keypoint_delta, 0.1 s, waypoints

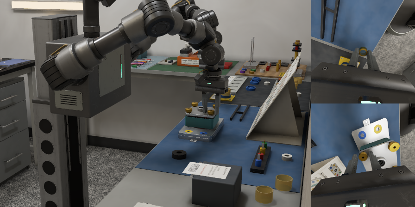R 202 467 1538, 0 100 0, -89 0 46, 35. L 249 460 1922, 0 100 0, -98 0 17, 25. Base. Camera 566, 0 28 96, 100 0 0

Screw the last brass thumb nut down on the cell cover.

R500500499498500552500500450 L501499499504501499495501501 B500500499
